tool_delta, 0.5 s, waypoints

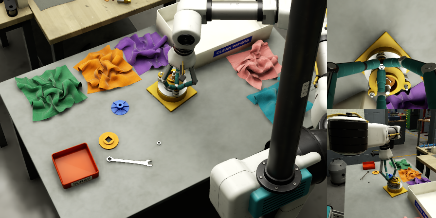R 120 1378 1051, -2 100 10, -85 -7 52, 7, tips 0 -9 199, 9 5 199, -9 5 199. Base. Camera 1468, 5 82 57, 100 -6 0

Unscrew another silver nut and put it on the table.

R499501491500500500493t500506498i496495498m504497498 B500500500
